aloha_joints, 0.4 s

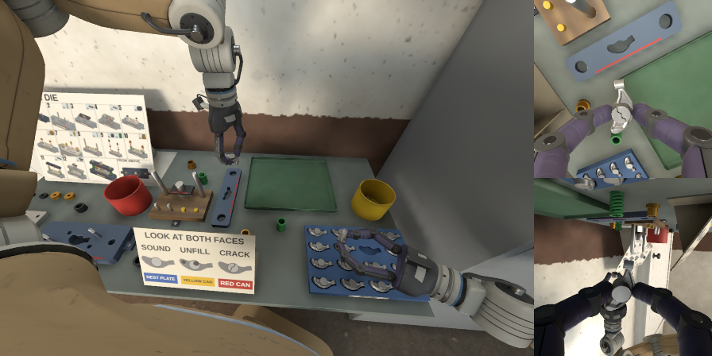R joints 70 54 -110 121 9 12 -33, 328 -43 955, 15 97 -17, -99 16 0, 15, tips 0 -16 146, 0 16 146. L joints 133 30 -124 101 -72 32 -29, 403 273 1020, 0 0 -100, 100 -7 0, 15, tips 0 16 146, 0 -15 146. Torso joints 478. Base. Head 25 47. Camera 95 34 1347, 62 28 -73, 42 -91 0
[2.315, 0.527, -2.163, 1.765, -1.262, 0.553, -0.501, 0.12, 0.000, 0.016, 0.146, 0.000, -0.015, 0.146, 1.215, 0.945, -1.916, 2.103, 0.158, 0.205, -0.583, 0.12, 0.000, -0.016, 0.146, 0.000, 0.016, 0.146, 0.478, 0.000, 0.000, 0.000, 0.431, 0.820]

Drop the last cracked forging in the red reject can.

[2.313, 0.522, -2.165, 1.757, -1.263, 0.555, -0.505, 0.00, 0.000, 0.005, 0.141, 0.000, 0.000, 0.140, 1.215, 0.944, -1.916, 2.100, 0.158, 0.207, -0.581, 0.01, 0.000, -0.005, 0.141, 0.000, 0.000, 0.140, 0.478, -0.026, 0.024, 0.168, 0.428, 0.819]
